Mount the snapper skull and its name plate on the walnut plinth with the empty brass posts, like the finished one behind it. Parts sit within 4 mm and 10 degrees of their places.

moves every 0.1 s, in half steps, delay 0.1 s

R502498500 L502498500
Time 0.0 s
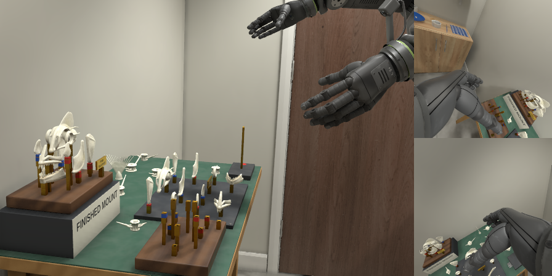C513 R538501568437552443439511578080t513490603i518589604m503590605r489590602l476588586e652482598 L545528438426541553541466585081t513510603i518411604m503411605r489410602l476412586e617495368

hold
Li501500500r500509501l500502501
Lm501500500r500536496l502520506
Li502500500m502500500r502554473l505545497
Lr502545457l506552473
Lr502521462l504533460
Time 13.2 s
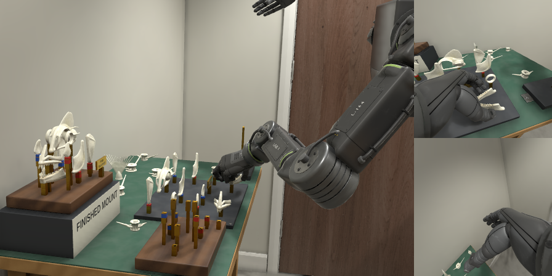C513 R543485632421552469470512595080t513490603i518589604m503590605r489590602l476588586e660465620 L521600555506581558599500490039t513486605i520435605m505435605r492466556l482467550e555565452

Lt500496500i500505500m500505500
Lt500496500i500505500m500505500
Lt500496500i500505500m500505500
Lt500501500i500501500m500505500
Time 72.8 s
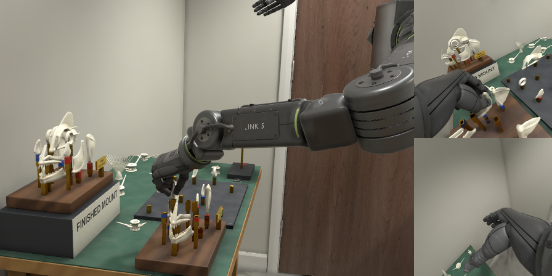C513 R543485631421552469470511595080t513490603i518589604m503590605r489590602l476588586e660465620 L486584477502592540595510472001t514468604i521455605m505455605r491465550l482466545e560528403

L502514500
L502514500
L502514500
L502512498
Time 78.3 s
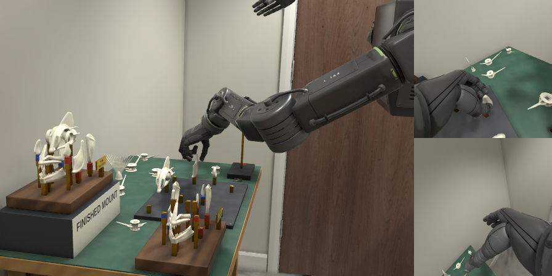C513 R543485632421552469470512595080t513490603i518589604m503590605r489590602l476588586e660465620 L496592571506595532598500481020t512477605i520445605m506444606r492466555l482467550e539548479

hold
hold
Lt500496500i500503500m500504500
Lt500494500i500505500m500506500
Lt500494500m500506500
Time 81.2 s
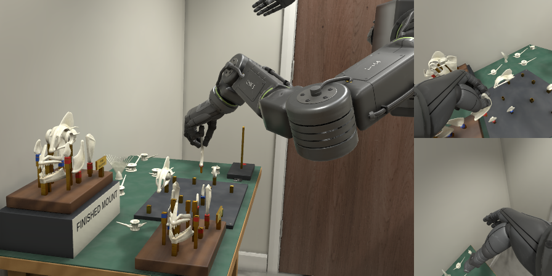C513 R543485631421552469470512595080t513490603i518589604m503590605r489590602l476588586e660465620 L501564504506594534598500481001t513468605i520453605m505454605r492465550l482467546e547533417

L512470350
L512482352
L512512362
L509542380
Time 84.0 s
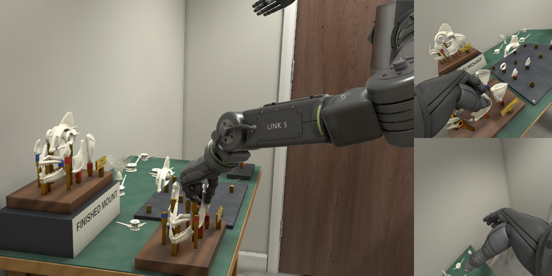C513 R543485631421552469470511595080t513490603i518589604m503590605r489590602l476588586e660465620 L502586474513594532592501461002t513468605i520454605m505454606r492465550l482466546e566524398

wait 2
Lt500496499i499502500m500502500
Lt500499500i500501500m500501500
Lt500501500i500499500m500499500
Lt500501500
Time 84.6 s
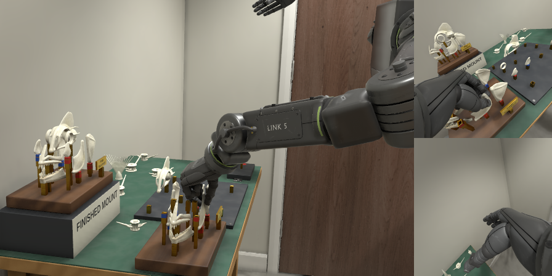C513 R543485631421552469470511595080t513490603i518589604m503590605r489590602l476588586e660465620 L502586474513594532592501461003t512469605i520453606m505454606r492465550l482466546e566524398

Lt500502500i500497500m500497500
Lt500503500i500497500m500497500
Lt500505500i500495500m500494500r500500501l500500501
Li500497500r500501502
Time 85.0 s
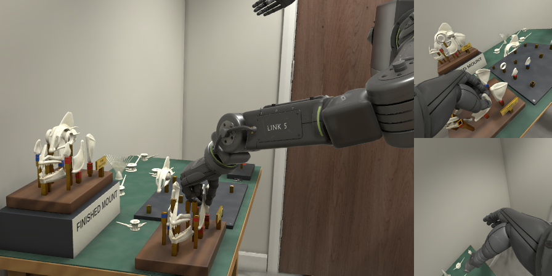C513 R543485631421552469470511595080t513490603i518589604m503590605r489590602l476588586e660465620 L502586474513594532592501461010t512472605i520449605m505450606r492465550l482466546e566524398

Lt500502499m500497499r500502503l500500502
hold
Lr500500502
Ll500500501
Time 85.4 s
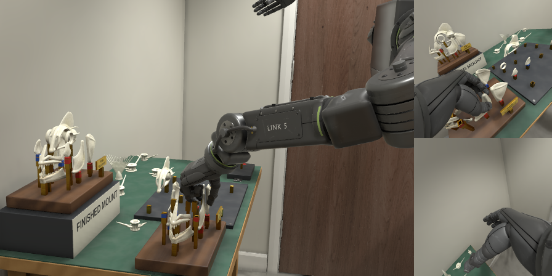C513 R543485631421552469470511595080t513490603i518589604m503590605r489590602l476588586e660465620 L502586474513594532592501461014t512474604i520448605m505447605r492467554l482466548e566524398

Lr500500501l500500501
L502496498r500500501
L502490498r500500501
L502476500l500501502
L502458502
L502436506
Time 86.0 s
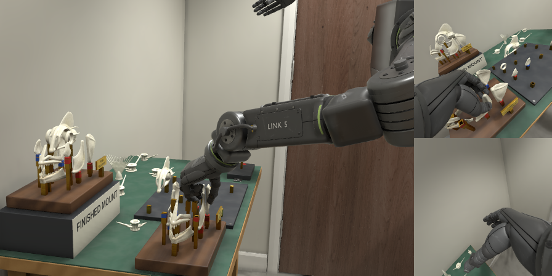C513 R543485631421552469470511595080t513490603i518589604m503590605r489590602l476588586e660465620 L502583474513594532592501461014t512474604i520448605m505447605r492467555l482467550e566523397

L501430520500498500500
L495448554496492502500
L493478588492484502500
L488508611490478503500
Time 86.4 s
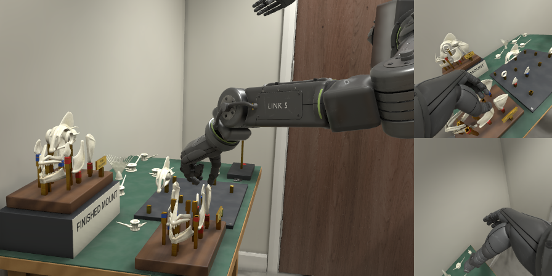C513 R543485631421552469471511595080t513490603i518589604m503590605r489590602l476588586e660465620 L501575481511595530593500464014t512474604i520448605m505447605r492467555l482467550e563524400

L487526619488476503500
L489538620488474503500
L492546608490478503500
L495556582494484504500
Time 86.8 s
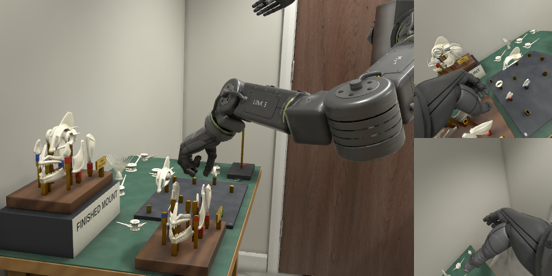C513 R543485631421552469471512595080t513490603i518589604m503590605r489590602l476588586e660465620 L499579498507596525597499475014t512474604i520448605m505447605r492467555l482467550e551537415

L497562552e481544555
L501560524
L502546508
L502530500
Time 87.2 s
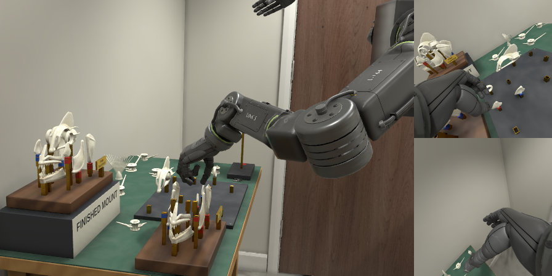C513 R543485632421552469470512595080t513490603i518589604m503590605r489590602l476588586e660465620 L498590507505597524598500481014t512474604i520448605m505447605r492467555l482467550e549543422

hold
hold
hold
hold
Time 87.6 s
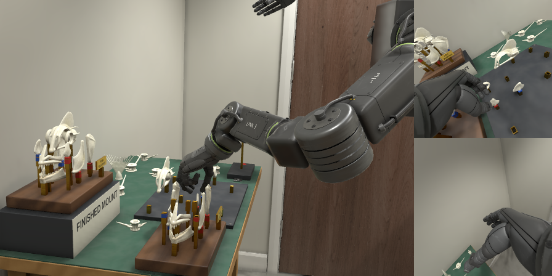C513 R543485631421552469470512595080t513490603i518589604m503590605r489590602l476588586e660465620 L498592507505597524598500480014t512474604i520448605m505447605r492467555l482467550e549544422

L502514502t500503500i500497500m500497500
L504528504
L504538508i500497500
L504536508
L504526506
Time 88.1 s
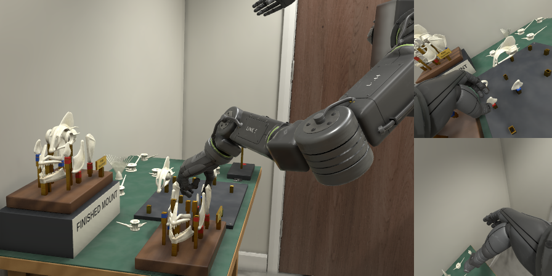C513 R543485631421552469470512595080t513490603i518589604m503590605r489590602l476588586e660465620 L498596508505597524598500480020t512477604i520445605m505444605r492467555l482467550e550546424

hold
hold
hold
hold
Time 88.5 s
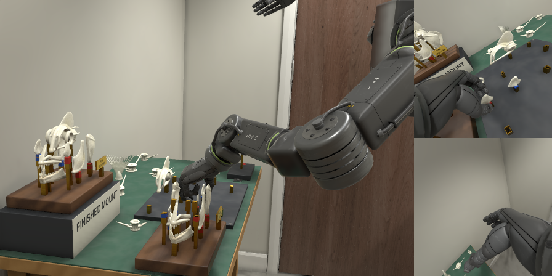C513 R543485631421552469470512595080t513490603i518589604m503590605r489590602l476588586e660465620 L498599508505597524598500480020t512477604i520444605m505444605r492467555l482467550e550547424

Lt500496500i500506500m500505500
hold
Lt500496500i500506500m500505500
Lt500496500i500506500m500505500
Li500506500m500505500
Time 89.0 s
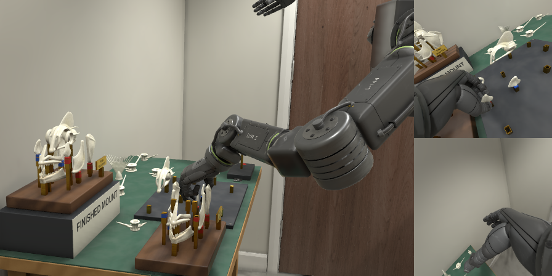C513 R543485631421552469470512595080t513490603i518589604m503590605r489590602l476588586e660465620 L498599509505597524598500480009t512472604i520451606m505450605r492467555l482467550e550547424

Lt500497500i500506499m500505500
Lt500496500i500505499m500505500
Li500502500m500505500
Lt500498499i499502499m500501499
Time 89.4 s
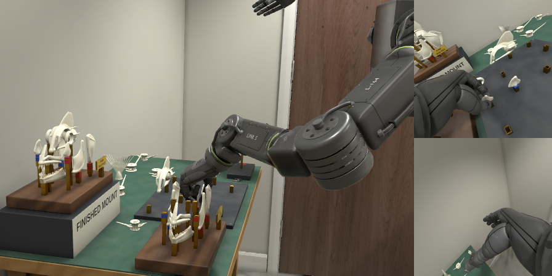C513 R543485631421552469470512595080t513490603i518589604m503590605r489590602l476588586e660465620 L498599508505597524598500480002t512470605i521456606m505455606r492467555l482467550e550547424

Lt501495498i498504498m500501498r500499498l501500498
L502490498r500500497
L502472498t501493498i499505499m500503499
L500448492t501494499r500500498l500500498
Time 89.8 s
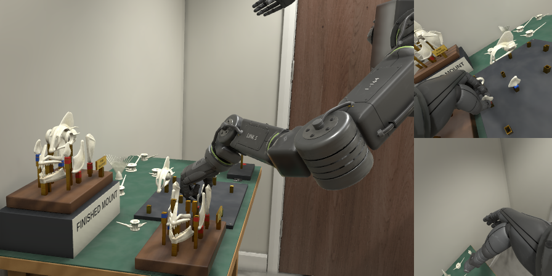C513 R543485631421552469470512595080t513490603i518589604m503590605r489590602l476588586e660465620 L498597508505597524598500480001t512469604i520456605m506455605r492466553l483467548e550547424

L501426484r500500498l500500498
L500412462l500500498e494450462
L502410436
L503418408500498498500t501493498i499503499r500499499l500499499
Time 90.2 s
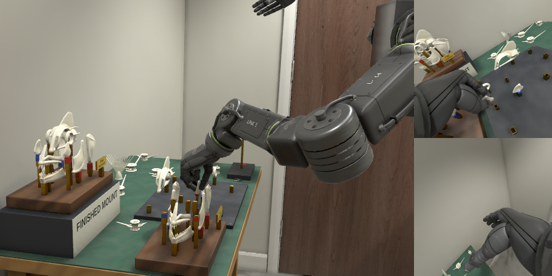C513 R543485632421552469470512595080t513490603i518589604m503590605r489590602l476588586e660465620 L498585504504597524598501480001t512470605i520457606m506456605r492467551l482467546e550540418

L502428388
L503440374
L503450370500498498500
L503462368
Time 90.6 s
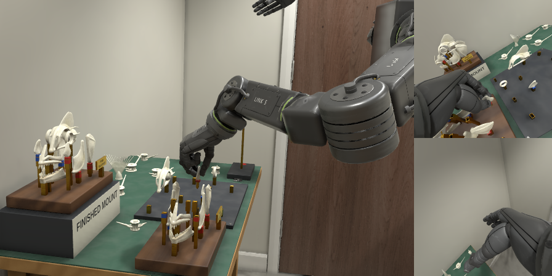C513 R543485631421552469470511595080t513490603i518589604m503590605r489590602l476588586e660465620 L498574485505597524598500482001t512470605i520456606m506456605r492466550l482466546e558528404

L503470368500496498500
L503484376
L502502390
L501520418
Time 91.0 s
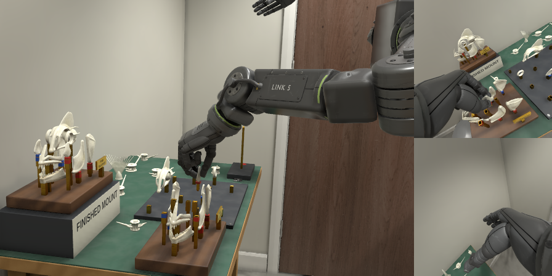C513 R543485631421552469470511595080t513490603i518589604m503590605r489590602l476588586e660465620 L499571466505597524599499483001t512470605i520456606m506456605r492466550l482466546e570517394

L501534450498500498500
L501532476
L502522492
hold
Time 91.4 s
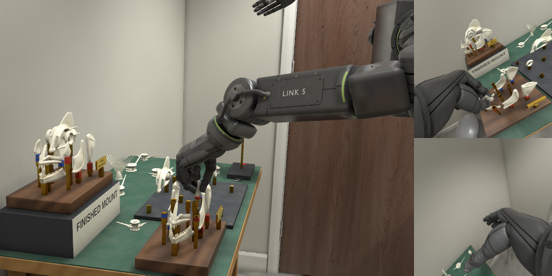C513 R543485631421552469470511595080t513490603i518589604m503590605r489590602l476588586e660465620 L499576458506597524599498483001t512470605i520456606m506456605r492466550l482466546e573516393

hold
hold
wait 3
L502498502
hold
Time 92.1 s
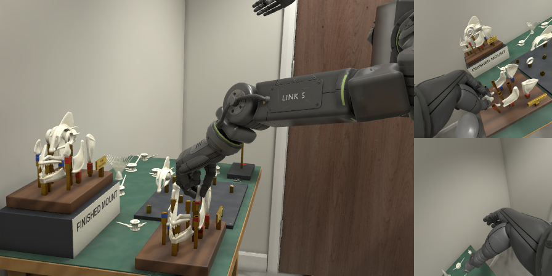C513 R543485631421552469470511595080t513490603i518589604m503590605r489590602l476588586e660465620 L499576458506597523599498483001t512470605i520456606m506456605r492466550l482466546e573516393

hold
hold
L502500500500498500500
L500504500500488496500
L500508500498478492500
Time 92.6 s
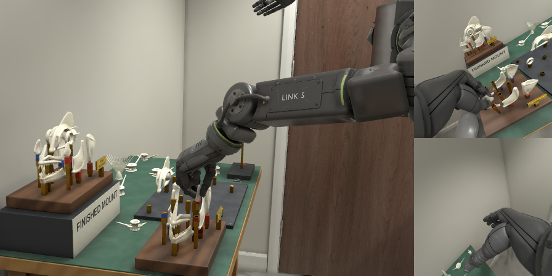C513 R543485631421552469470511595080t513490603i518589604m503590605r489590602l476588586e660465620 L499577458507597524599497486001t512470605i520456606m506456605r492466550l482466546e572517393

L498510500498478492500
L500512500498484494500
L500514500
L502514500500496498500t502493498m499502500r499499499l500500499
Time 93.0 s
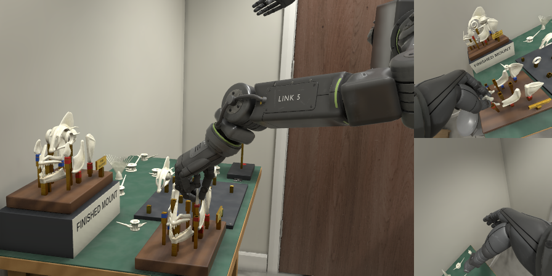C513 R543485631421552469470511595080t513490603i518589604m503590605r489590602l476588586e660465620 L498579458508597524600493495001t512470605i520456606m506456605r492466550l482466546e571519394

L502514498
L502514498
L502514500
L502514500
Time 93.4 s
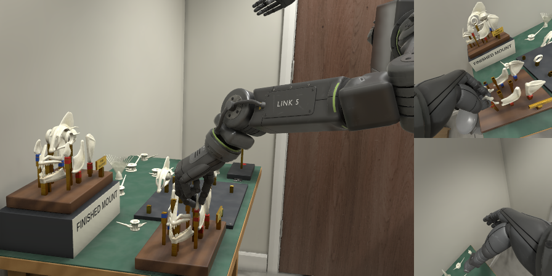C513 R543485631421552469470511595080t513490603i518589604m503590605r489590602l476588586e660465620 L498582458508597524600493496001t512470605i520456606m505456606r491465549l482466545e570520395

L502512500
hold
hold
hold
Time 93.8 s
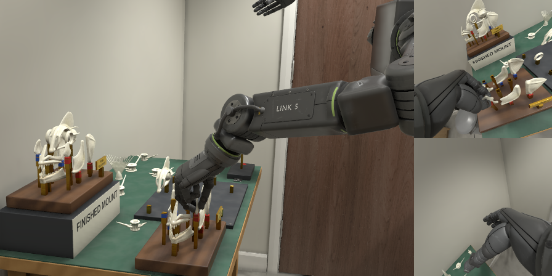C513 R543485631421552469470511595080t513490603i518589604m503590605r489590602l476588586e660465620 L498583458508597524600493496001t513470605i520456606m505456606r491465549l482466545e570520395

Lt501495498m500501499
Lt501498500i500501500m500501500
L502498500t500501500i500499500m500499500
Lt500501500i500499500
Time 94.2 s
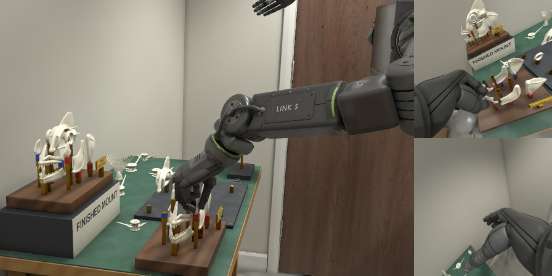C513 R543485631421552469470511595080t513490603i518589604m503590605r489590602l476588586e660465620 L498583458508597524600493496003t512471605i520456606m505455606r491465549l482466545e570520395

Lt500502500i500496501m500498500
Lt500502500i500495500m500497500
Lt500504500i500492500m500494500r500500501l500500501
Lt500506500i500491499m500491500l500501502
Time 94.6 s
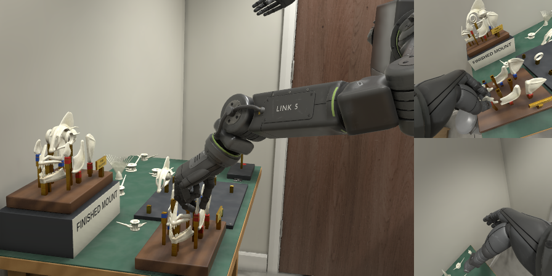C513 R543485631421552469470511595080t513490603i518589604m503590605r489590602l476588586e660465620 L498583458508597524600493496008t512473605i520453607m505452606r491465549l482466545e570520395

Lt500503500i500491499m500493500r500499503l500501503
Li500494499l501501503
Lr500500502l501500503
Lr500500502
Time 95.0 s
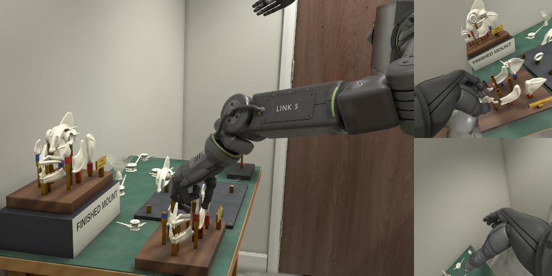C513 R543485631421552469470511595080t513490603i518589604m503590605r489590602l476588586e660465620 L498583458508597524600493496019t512477605i520445605m505445606r491464553l482467549e570520395

Lm500500499
L502496500r500500501l500500501
L502494500r500501501
L504478502
L504460508
L506450534r500501501
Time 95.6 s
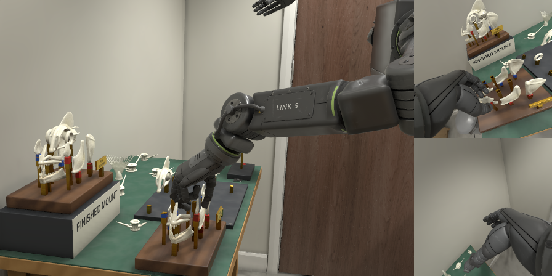C513 R543485631421552469470511595080t513490603i518589604m503590605r489590602l476588586e660465620 L498580458508597524600493496019t512477605i520445605m505445605r491465554l482467550e570519395

L508454567e469508516
L512472603504500500500
L515490627506500500500
L516508639510500503500
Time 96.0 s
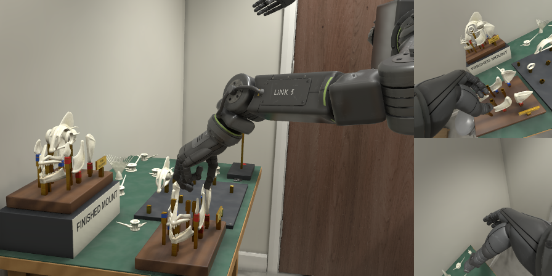C513 R543485631421552469471511595080t513490603i518589604m503590605r489590602l476588586e660465620 L499575469508597525600493496019t512477605i520445605m505445605r491466555l482467550e564523399

L516516641512500503500
L518522643514500503500
L518524643514500503500
L518526643514500505500e449570593
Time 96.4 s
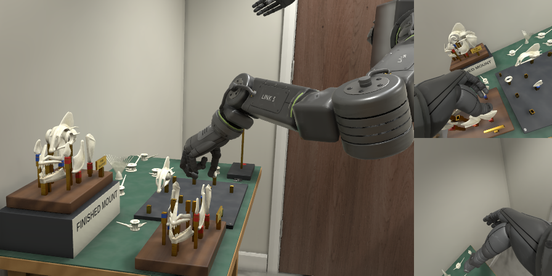C513 R543485631421552469471511595080t513490603i518589604m503590605r489590602l476588586e660465620 L502577493507595531600494495019t512477605i520445605m505445605r491466555l482467550e553535411

L518526643514500505500
L518526641516500505500
L518526641514500503500
L518524641514500503500e474556613
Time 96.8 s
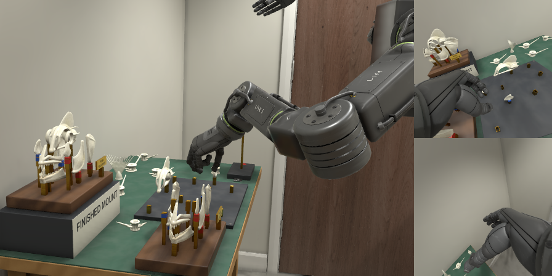C513 R543485631421552469471512595080t513490603i518589604m503590605r489590602l476588586e660465620 L504582517505592538600496495019t512477605i520445605m505445605r491466555l482467550e547546428

L518524641514500503500e480550617
L516524641514500505500e486544617
L516524639514500505500e495540618
L515524627514502505500e500532610
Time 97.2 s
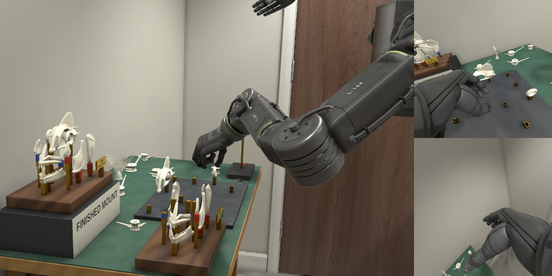C513 R543485632421552469471512595080t513490603i518589604m503590605r489590602l476588586e660465620 L507587544504589545600499495019t512476605i520445605m505445605r491466555l482467550e544554448

L514522613512500503500e505524598
L511524583
L507526554
L505522526
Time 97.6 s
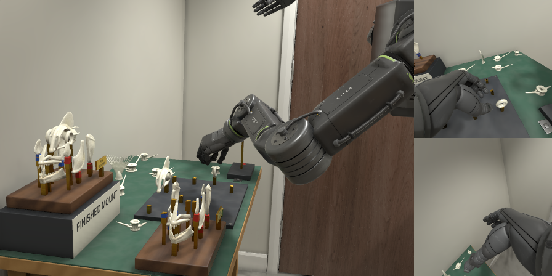C513 R543485632421552469471512595080t513490603i518589604m503590605r489590602l476588586e660465620 L509591560503587549600500495019t512476605i520445605m505445605r491466555l482467550e545557462

L501512510
hold
hold
hold
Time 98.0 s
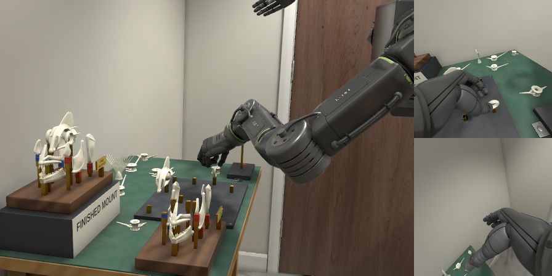C513 R543485632421552469470512595080t513490603i518589604m503590605r489590602l476588586e660465620 L509592562503587550600500495019t512476605i520445605m505445605r491466555l482467550e545558463

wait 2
L500500496
L500500494
hold
L502498496
hold
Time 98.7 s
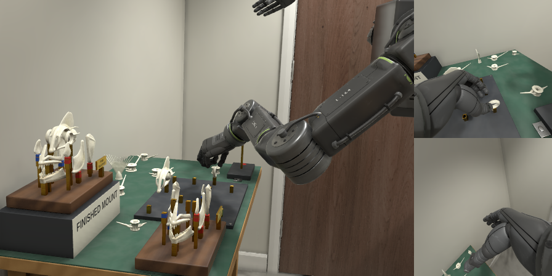C513 R543485632421552469470512595080t513490603i518589604m503590605r489590602l476588586e660465620 L509592561503587550600500495019t512476605i520445605m505445605r491466555l482467550e545558463

hold
L502514506t500503499i500497500m500497500
L503528514
L505538520t500502500
L505536520
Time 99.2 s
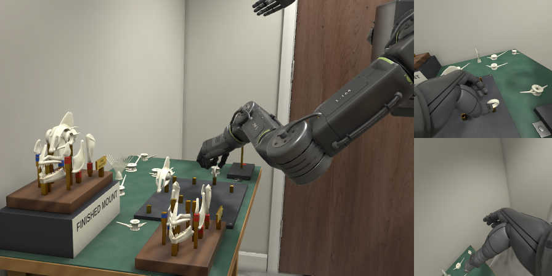C513 R543485632421552469470512595080t513490603i518589604m503590605r489590602l476588586e660465620 L509595563503587550600500495023t512479604i520443605m505443605r491466555l482467550e546559465

L503526512
hold
hold
hold
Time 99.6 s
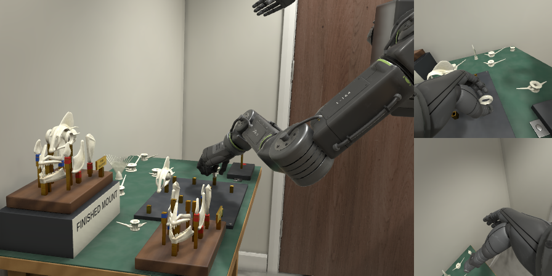C513 R543485632421552469470512595080t513490603i518589604m503590605r489590602l476588586e660465620 L509599565503587550600500495024t512479605i520442605m505442605r491466555l482467550e548560467

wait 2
Lt500494500i500504500m500504500
hold
Lt500494500i500505500m500504500
Lt500494500i500505500m500504500
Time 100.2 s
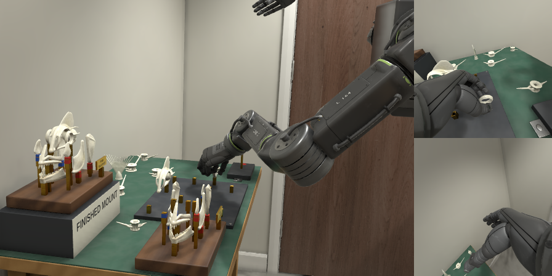C513 R543485632421552469470512595080t513490603i518589604m503590605r489590602l476588586e660465620 L509599565503587550600500495015t512474605i520446605m505446605r491466555l482467550e548560467

Lt500495500i500505500m500504500
Lt500495500i500505500m500504500
Lt500495500i500505500m500504500
Lt500494500i500505500m500504500
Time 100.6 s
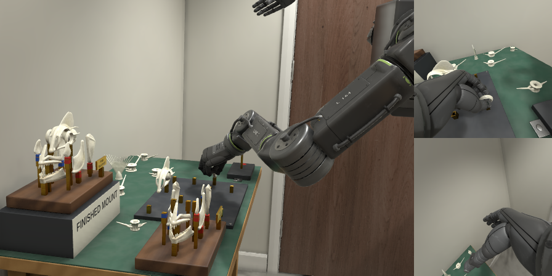C513 R543485632421552469470512595080t513490603i518589604m503590605r489590602l476588586e660465620 L509599565503587550600500495004t512468605i520452605m505450605r491466555l482467550e548560467

Li500505500m500505500
Lt500498500i500505500m500503500
Lt501494498i499502499m500502499l500500499
Lt501492497i499502498m500502498r500500497l500500498
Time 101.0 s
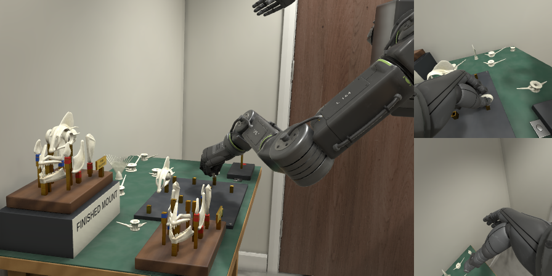C513 R543485632421552469470512595080t513490603i518589604m503590605r489590602l476588586e660465620 L509599565503587550600500495000t512466605i520455606m505452606r491466555l482467550e548560467

L502488498
L502468498m500503498l501500498
L499442486t501495498m500504498r500500498l501499498e481480485
L494426466e474472467
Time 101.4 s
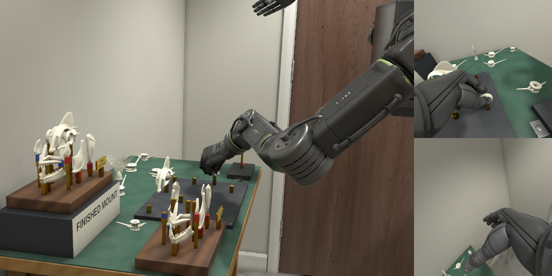C513 R543485632421552469470512595080t513490603i518589604m503590605r489590602l476588586e660465620 L509597565503587550600500495000t513463604i520454605m505451605r492466553l482467548e547559467

L488422435
L477428403500502500500i499503499r500499498l500500498
L473442376
L470454362e499464374
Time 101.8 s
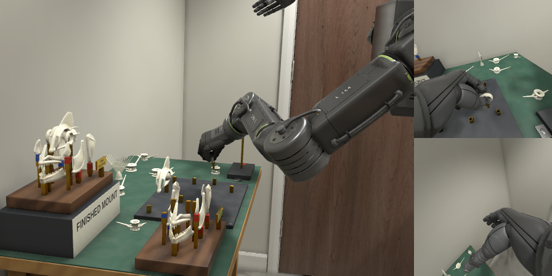C513 R543485632421552469470512595080t513490603i518589604m503590605r489590602l476588586e660465620 L506584552503587550600500494000t513463604i520454605m506452605r492465550l482466545e543555454

L470464356e507458368
L468468354e515452369
L468470354e525448371
L468472354e533444378
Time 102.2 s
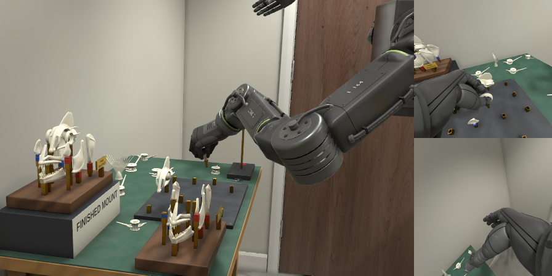C513 R543485632421552469470512595080t513490603i518589604m503590605r489590602l476588586e660465620 L500578528503587550600500494000t513464604i519455605m506452605r492465550l482466545e545548432

L468472354e539438382
L468472354e544432390
L468470356500502500500
L468470356
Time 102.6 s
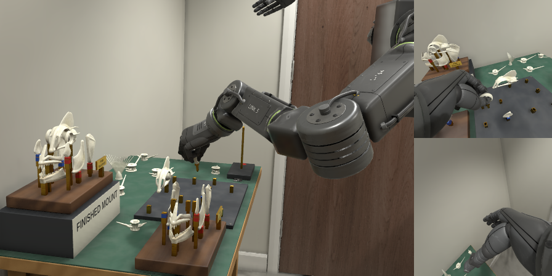C513 R543485631421552469470512595080t513490603i518589604m503590605r489590602l476588586e660465620 L495574505503587550600500494000t513463604i519455605m506452605r492465550l482466545e552537414

L470472356
L468472356
L469478364500500498500
L473488376t500496499
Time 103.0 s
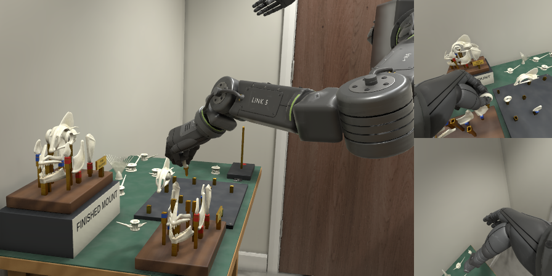C513 R543485631421552469470512595080t513490603i518589604m503590605r489590602l476588586e660465620 L490570481504587550600500493000t513463604i519455605m506452605r492465550l482466545e561526401

L479504401
L486522433
L494528464
hold
